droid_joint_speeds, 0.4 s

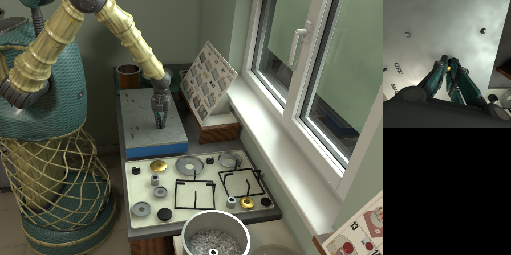R joints 144 0 31 119 -34 -33 139, 586 23 103, 1 1 -100, 99 12 1, 8. Torso joints 554. Base. Camera 983 -1243 1006, -16 81 -57, 97 23 5

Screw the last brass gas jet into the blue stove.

[-0.10, 0.16, 0.12, 0.00, -0.32, -0.12, -0.56, 0.80, -0.002, 0.000, 0.000, 0.000]
